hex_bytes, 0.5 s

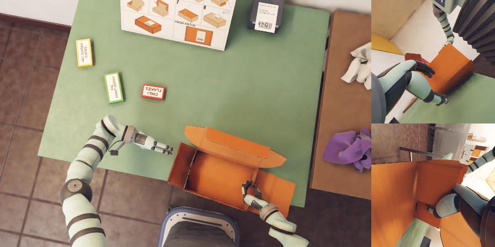R 238 1339 22, 14 60 79, -99 1 17, 0, tips 18 36 102, 18 46 104, 5 45 102. L -86 1293 141, 64 74 -20, -71 67 22, 60, tips 13 -3 105, 18 -76 105, 4 -75 105. Base. Camera 2160, 0 98 18, 100 0 0

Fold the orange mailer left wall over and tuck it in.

8008008008047B27F4FFF8008008008008008008008008007E178C87980481381542180080080080180C801800800800800800800
